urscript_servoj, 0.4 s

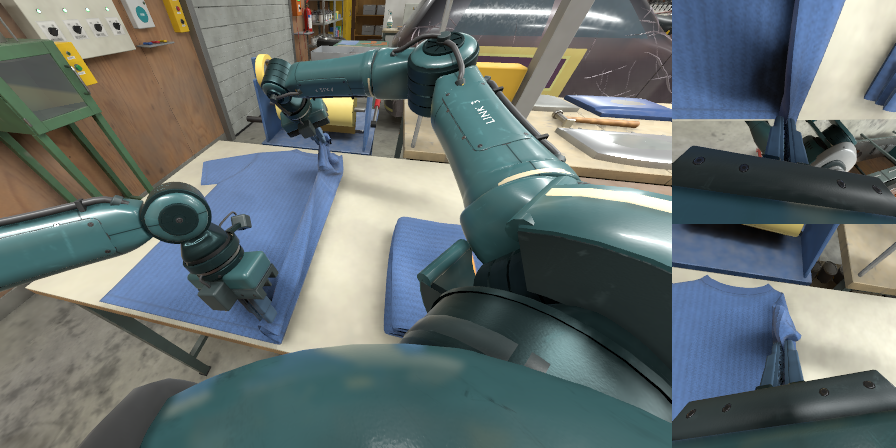R joints 109 36 -118 68 -107 87 -116, 617 -399 967, 21 -57 -80, -60 -72 36, 4. L joints 93 12 -96 106 111 -75 38, 289 -55 882, -33 -14 -93, -72 -60 35, 4. Torso joints 319. Base. Head -38 45. Camera 94 -50 1249, 56 -43 -71, -61 -79 0
servoj([1.9064, 0.6322, -2.0536, 1.1915, -1.8605, 1.5203, -2.0174]) # right
rq_move(246) # right
servoj([1.6224, 0.2086, -1.6790, 1.8448, 1.9362, -1.3038, 0.6709]) # left
rq_move(246) # left
set_torso([0.319])
set_base([0.000, 0.000, 0.0000])
set_head([-0.6615, 0.7843])

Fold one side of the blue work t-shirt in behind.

servoj([1.8944, 0.5924, -2.0539, 1.1572, -1.8679, 1.5088, -2.0436]) # right
rq_move(242) # right
servoj([1.6121, 0.2348, -1.6680, 1.8505, 1.9415, -1.3003, 0.6378]) # left
rq_move(255) # left
set_base([0.000, 0.000, -0.0001])
